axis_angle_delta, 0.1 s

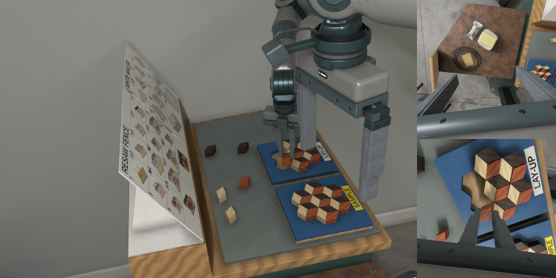R 379 -401 87, 0 0 -100, -71 70 1, 26. L 646 197 550, 0 0 -100, 0 -100 0, 128. Base. Camera 965 610 955, -26 -79 -56, -91 39 -13

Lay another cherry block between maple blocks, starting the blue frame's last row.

right position: -0.1 0.0 -2.0; rotation: -0.43 -0.90 -0.08 0.4; gripper: 1.4
left position: 0.0 0.0 0.0; rotation: -0.96 0.29 0.03 0.1
base: 0.0 0.0 0.0
